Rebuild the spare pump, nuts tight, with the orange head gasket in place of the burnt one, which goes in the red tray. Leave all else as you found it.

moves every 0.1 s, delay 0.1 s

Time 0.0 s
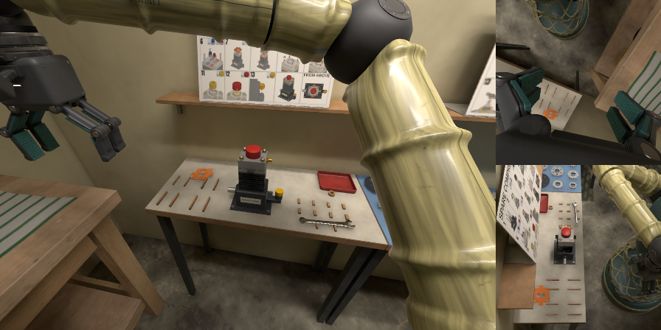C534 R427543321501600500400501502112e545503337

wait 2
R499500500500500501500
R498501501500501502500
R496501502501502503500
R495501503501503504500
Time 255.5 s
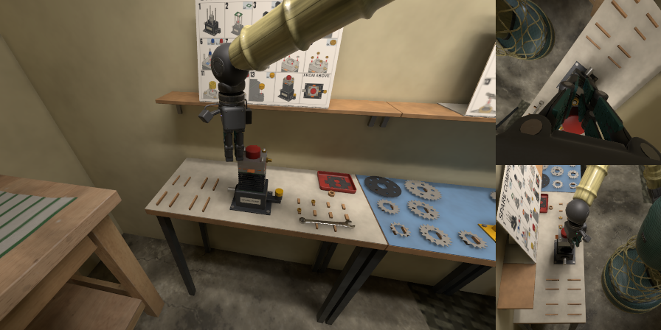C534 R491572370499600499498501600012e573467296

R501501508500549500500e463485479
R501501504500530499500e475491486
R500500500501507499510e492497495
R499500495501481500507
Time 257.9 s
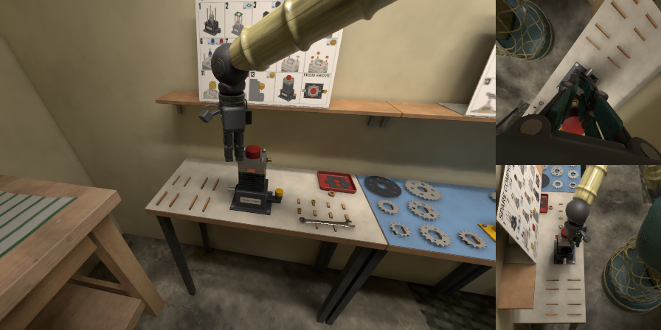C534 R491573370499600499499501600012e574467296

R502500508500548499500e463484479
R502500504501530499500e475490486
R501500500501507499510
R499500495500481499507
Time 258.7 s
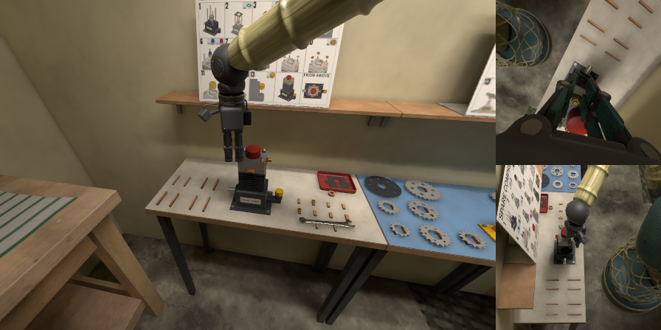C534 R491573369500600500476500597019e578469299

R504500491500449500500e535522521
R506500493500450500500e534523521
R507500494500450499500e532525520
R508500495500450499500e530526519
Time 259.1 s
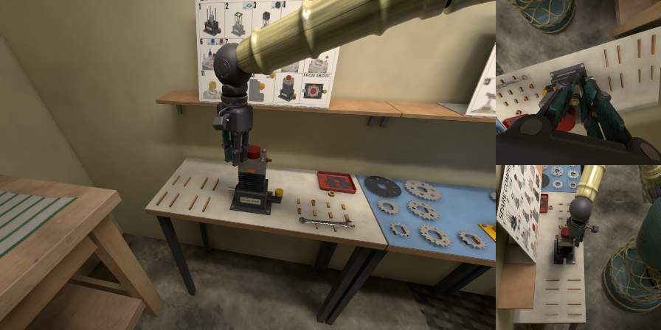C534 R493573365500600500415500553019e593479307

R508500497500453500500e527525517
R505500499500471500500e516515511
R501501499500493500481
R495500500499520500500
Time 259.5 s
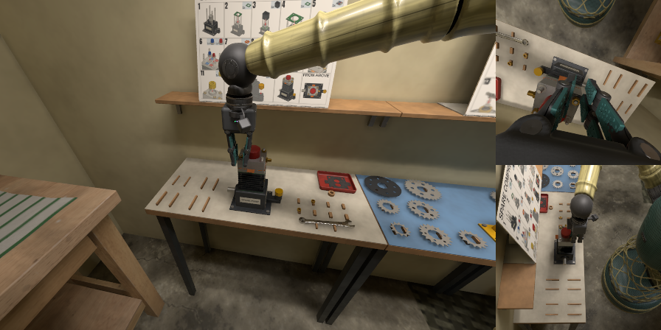C534 R495573365499600500401499512015e600486312

R492500502499541500500e477479486
R492500504500550500500e471476483
R492500505500551500500e468475481
R494500507499552500500e466476480
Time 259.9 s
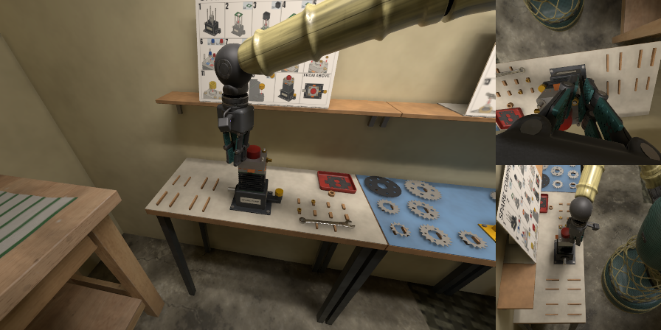C534 R492573366500600500430500571012e589476305

R495500508499552500500e465477479
R497500508500551499500e464479479
R498500509500551499500e463480478
R500501509500552499500e462481477
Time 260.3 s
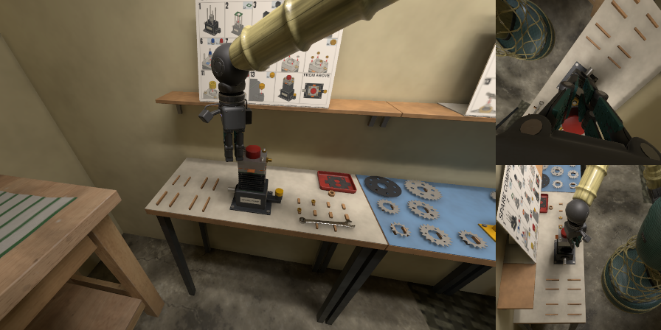C534 R491573370499600499498501600012e574468297

R502501508501549499500e463483478
R502500504501530499500e476490485
Re490496494
R500500499500502500500
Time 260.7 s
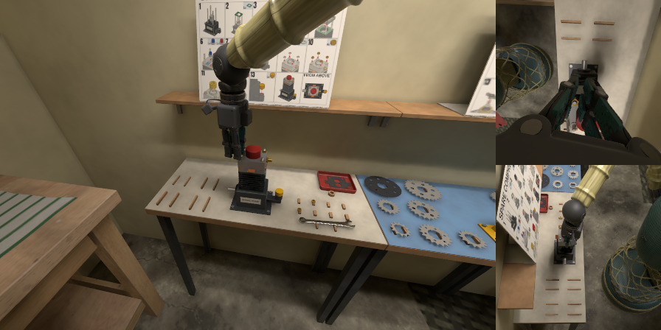C534 R491573373500600500543500590012e564463291

hold
hold
hold
R500500498500497500510
R499500495500479500507
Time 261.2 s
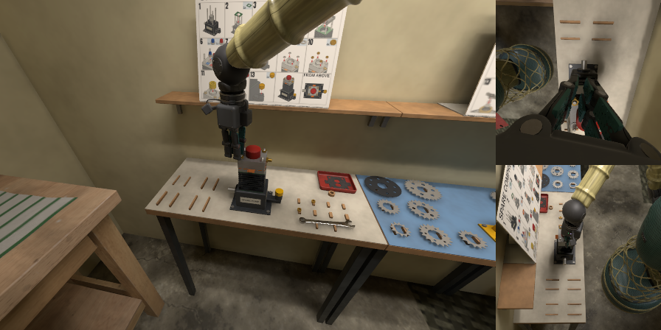C534 R491573373500600500542500591012e565463291

R498500492500460500500e529512516
R500500491500451500500e537517521
R502500491500449500500e537519522
R503500491500449500500e536520521
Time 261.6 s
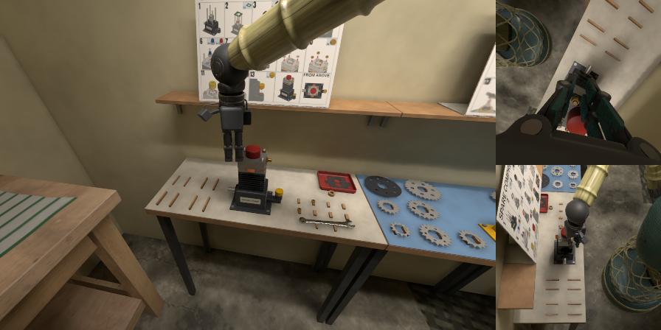C534 R491573369500600500476500597019e578470299

R504500491500450500500e535522521
R506500493500450500500e534524520
R507500494500450500500e532525519
R508500495500450500500e530526519
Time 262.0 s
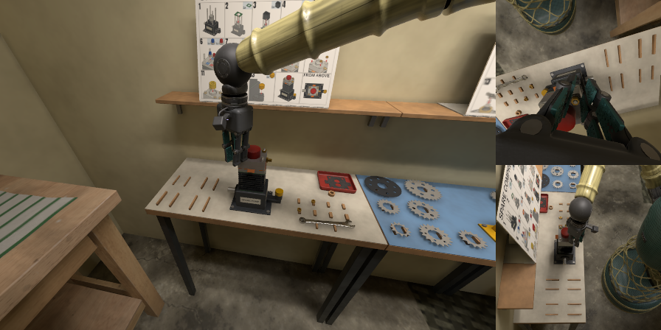C534 R493573365500600500415500553019e593479307

R508500497500453500500e526525517
R505500499500471500500e516516511
R500501499500493500481
R495500501500520499500
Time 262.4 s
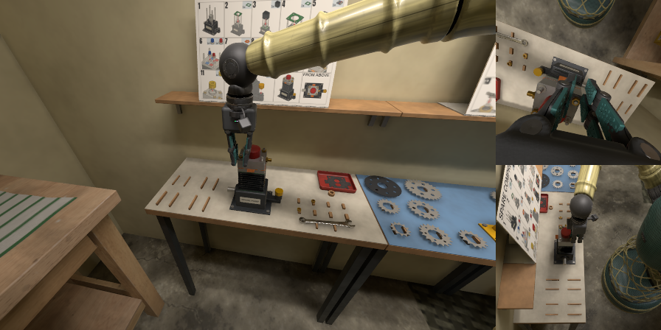C534 R495573365499600500401499512019e600486312

R492500502500541499500e476478486
R492500504500550500500e473476483
R492500505500551501500e470476481
R493500506500551500500e467476480
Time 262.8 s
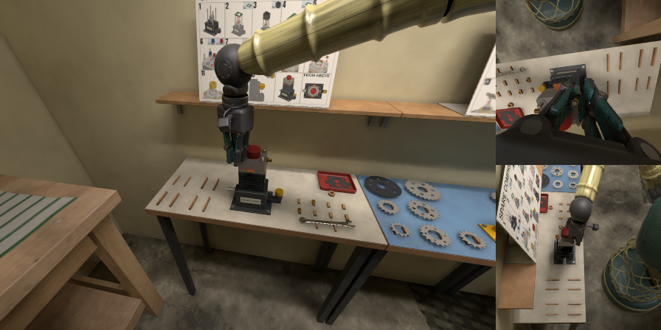C534 R492573366500600500430500571012e589477306

R495500508500551500500e466477479
R496500508500552500500e465478479
R498500509500552500500e463480479
R500500509500551500500e462481478
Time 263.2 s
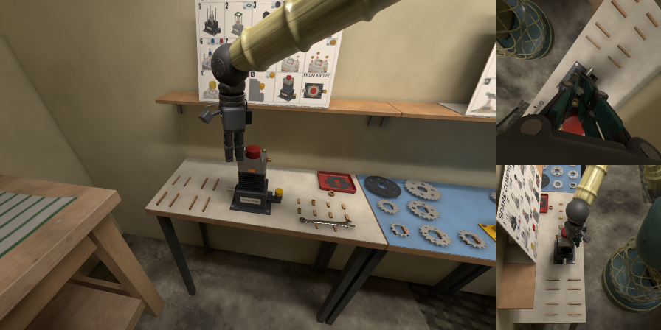C534 R491573370500600499500501600012e574468297

R501500508500547500500e464484479
R501500505500530499500e476490486
R500500501501508499510
R499500496501480500507
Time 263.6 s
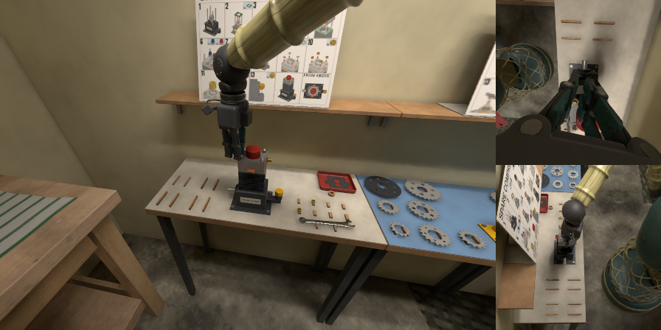C534 R491573373500600500542500591016e565464292

R498500492501459500500e530512516
R500500491500451500500e537517521
R501500491500450500500e537519521
R502500490500449500500e536520521
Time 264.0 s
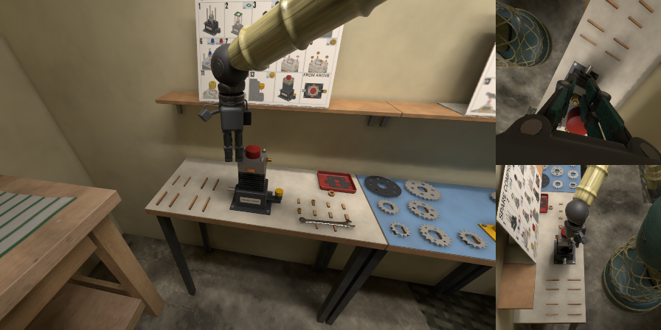C534 R491573369500600500476500597019e579470299

R505500491500449500500e535522520
R506500493500449500500e534524520
R507500494501450500500e532525520
R508500495501450500500e530526519
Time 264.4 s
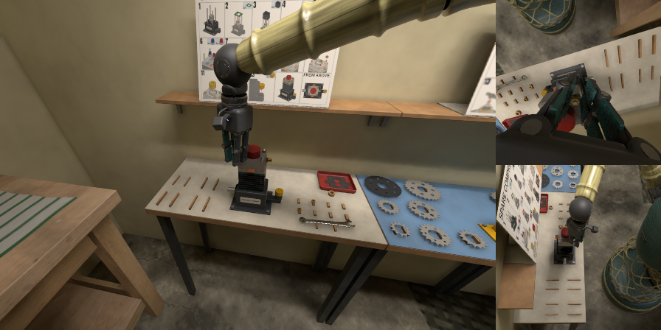C534 R493573365500600500415500553019e594480308

R509500497500453499500e526525517
R505500499500471499500
R500500500499493500481
R495500501499520500500
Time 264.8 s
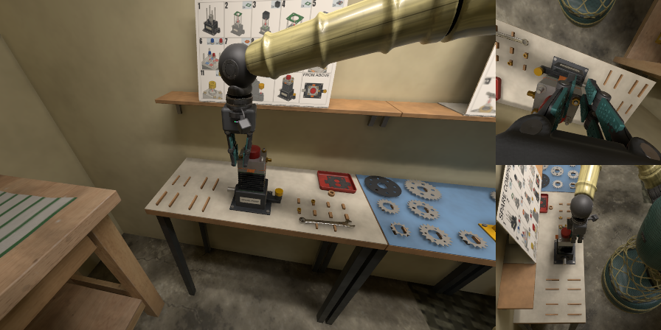C534 R495573365500600500401500512016e600486312

R492500502500541500500e477479486
R492500504500550500500e472475483
R492500505500551500500e469475481
R494500507500552500500e466475480
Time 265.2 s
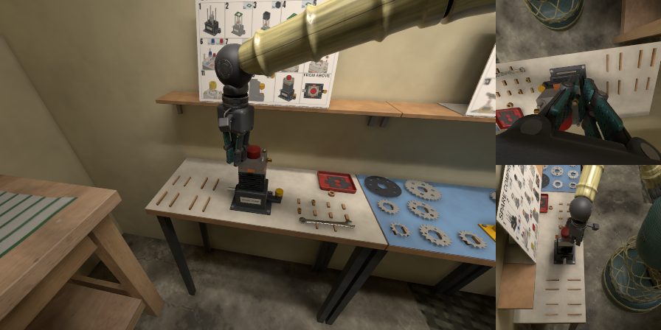C534 R492573366500600500430500571012e589477306

R495500508500552500500e465477480
R497500509500552500500e464478479
R498500509500551500500e463480478
R500501509500551499500e462482478
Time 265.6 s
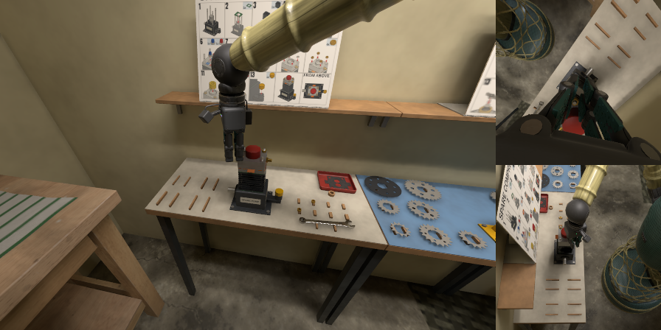C534 R491573370499600499499501600012e575468297

R502501508500548499500e463484479
R501501505500530499500e476490486
R500500501501508499510e492497495
R499500496501481500507
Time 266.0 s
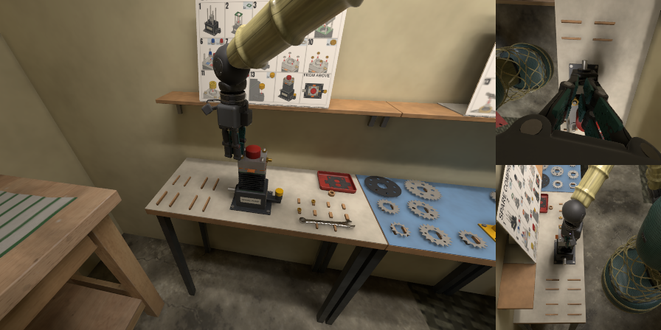C534 R491573373500600500542500591014e565464292

R498500492500460500500e529511515
R500500490500451500500e536516521
R502500491501450500500e537518521
R503500491501450500500e536520520
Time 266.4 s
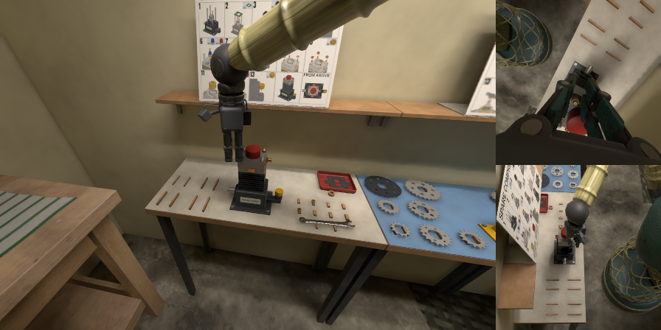C534 R491573369500600500476500597019e579470300

R504500491500450500500e534522520
R505500493500449500500e532524520
R507500494500449500500e531525520
R509500495500449499500e530526519
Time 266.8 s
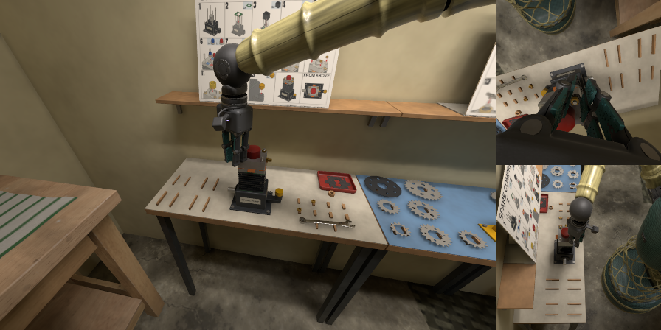C534 R493573365500600500415499553019e594480308

R509500497500453499500e526525517
R505501499500471500500
R500500500500494500481
R495500501499520500500
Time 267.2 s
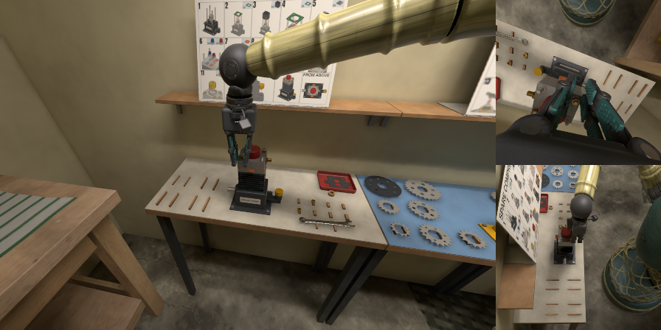C534 R495573365500600500401500512019e600487312

R491500502499540500500e478480487
R492500503500550500500e473476484
R492500505500552500500e469475481
R493500507500552500500e467475480
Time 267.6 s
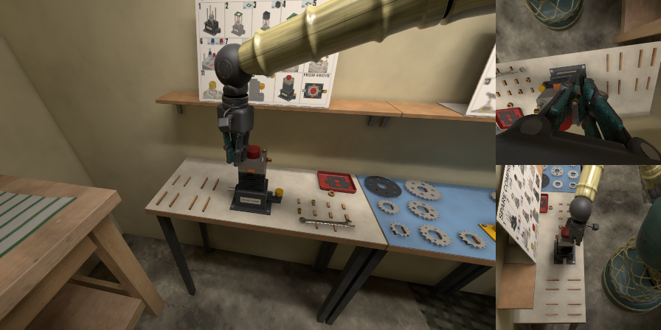C534 R492573366500600500430500571012e590477306

R495500507500551500500e466477480
R496500508500551500500e465478479
R498500509500551500500e464480479
R500500509500552500500e463481478
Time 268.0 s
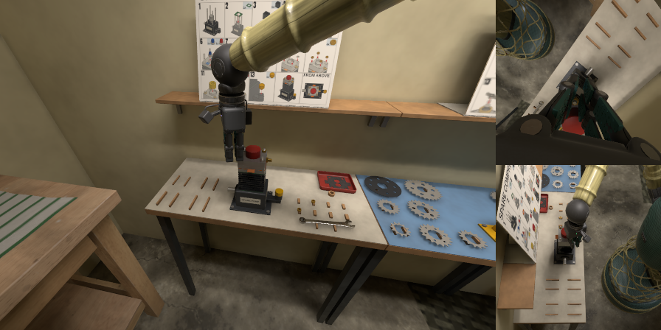C534 R491573370499600499499501600012e575468298

R501500508500548499500e464484479
R501500505500530499500
hold
hold
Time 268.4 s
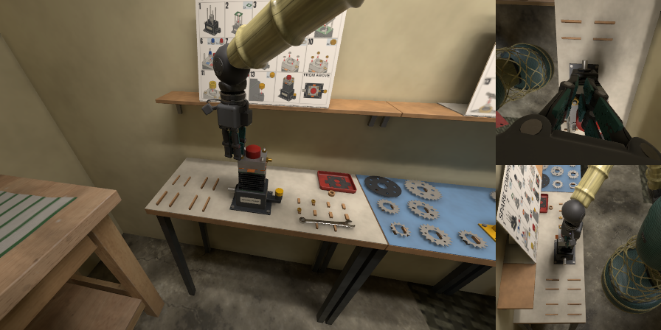C534 R491573373500600499544501590012e565464293

R499500499501500500500
hold
hold
hold
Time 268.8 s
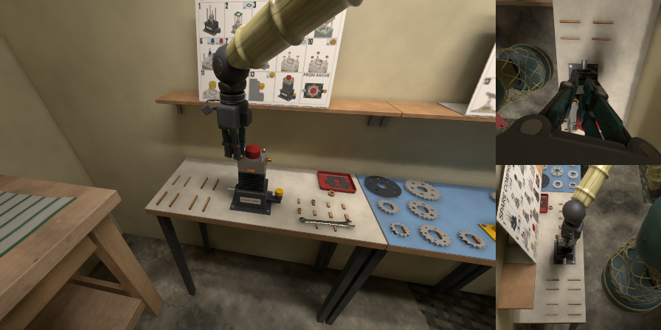C534 R491573373500600500544500590012e565464292

R499500499500496500510
R499500496500479500507
R498500492500460500500e530512517
R500500491500451500500e538517522
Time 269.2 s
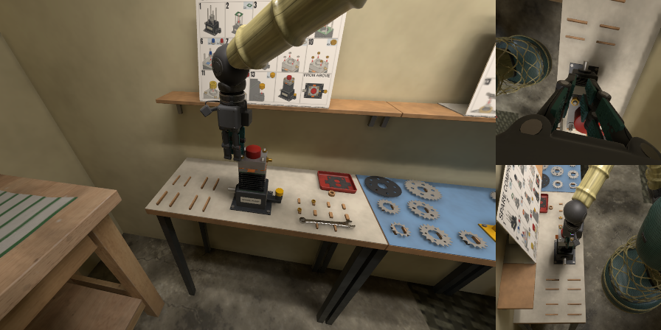C534 R491573371500600500514500599019e572466295

R502500491500449500500e538520522
R502500491500450500500e536521520
R504500491500450500500e534522520
R506500493500449500500e533524520
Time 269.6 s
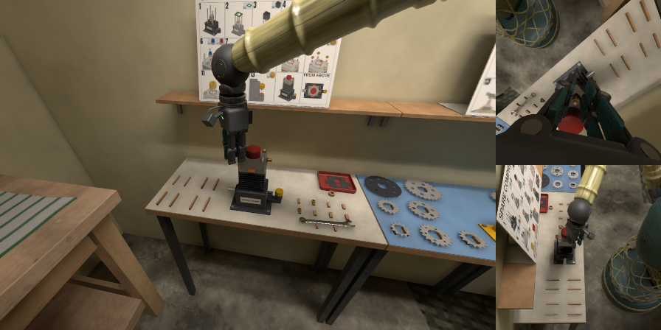C534 R492573367500600500442500581019e587475304

R507500494500449500500e532525519
R508500495500449500500e530526519
R508500497500453500500e526525517
R506500499500471500500e515516510
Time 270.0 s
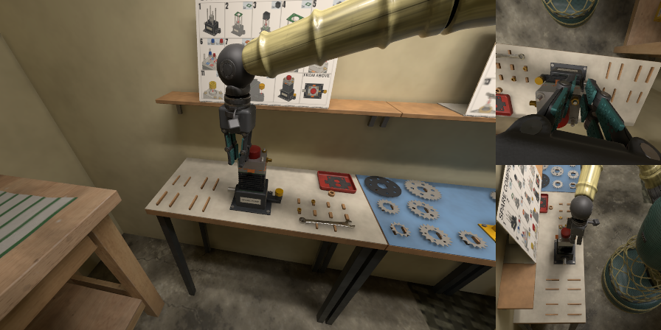C534 R495573365500600500402500519019e600486312

R501500500500493499481e503504503
R495500501500520499500
R491500502500541500500e477478486
R492500503500550500500e473475482
